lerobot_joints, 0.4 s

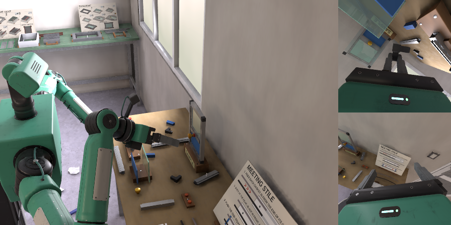R joints 75 73 -17 127 -95 94 11, 472 -368 635, 83 17 -54, 41 -84 36, 110. L joints 23 82 -66 128 -26 -48 -45, 505 401 156, 91 2 -42, -23 86 -45, 14. Torso joints 777. Base. Camera 259 -1249 1253, 22 84 -50, 97 -26 -1
{"right_j1.pos": 74.8, "right_j2.pos": 72.7, "right_j3.pos": -17.4, "right_j4.pos": 127.4, "right_j5.pos": -95.2, "right_j6.pos": 94.0, "right_j7.pos": 10.8, "right_grip.pos": 100, "left_j1.pos": 22.9, "left_j2.pos": 82.3, "left_j3.pos": -66.2, "left_j4.pos": 128.1, "left_j5.pos": -25.5, "left_j6.pos": -48.2, "left_j7.pos": -44.9, "left_grip.pos": 13, "t1.pos": 776.8, "forward.pos": 0.0, "left.pos": 0.0, "turn_left.pos": 0.0}

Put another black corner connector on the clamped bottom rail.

{"right_j1.pos": 74.7, "right_j2.pos": 72.8, "right_j3.pos": -17.4, "right_j4.pos": 127.4, "right_j5.pos": -95.2, "right_j6.pos": 94.0, "right_j7.pos": 10.8, "right_grip.pos": 100, "left_j1.pos": 16.5, "left_j2.pos": 75.7, "left_j3.pos": -71.2, "left_j4.pos": 117.9, "left_j5.pos": -51.8, "left_j6.pos": -52.3, "left_j7.pos": -52.4, "left_grip.pos": 0, "t1.pos": 776.8, "forward.pos": -0.1, "left.pos": 0.0, "turn_left.pos": 0.0}
